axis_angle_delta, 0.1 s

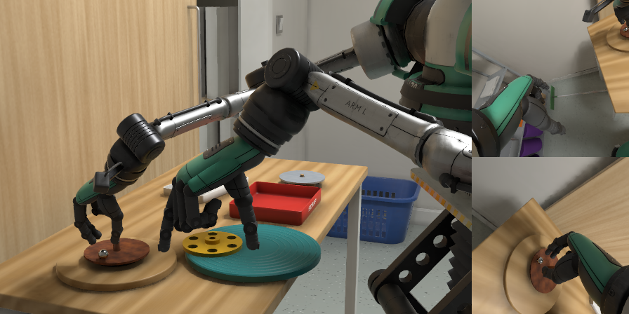R 605 -154 876, -11 -23 -97, 91 -41 -1, 26, tips 15 27 124, 24 68 126, 6 67 125, -10 40 66, -21 39 59. L 421 200 1002, 0 0 -100, -100 0 0, 64, tips 15 7 124, 15 -100 125, 6 -44 74, -10 -40 66, -21 -39 60. Base. Camera 423 933 1292, -5 -97 -25, -100 5 -1

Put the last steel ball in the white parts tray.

right position: 0.1 -0.3 -1.3; gripper: 2.6; thumb: 0.0 0.0 0.0; index: 0.0 0.1 0.0; ring: 0.0 0.1 -0.1; little: 0.0 0.0 0.0
left thumb: 0.0 0.0 0.0; index: 0.0 0.0 0.0; middle: 0.0 0.0 -0.1; ring: 0.0 0.0 0.0; little: 0.0 0.0 0.0
base: 0.0 0.0 0.0
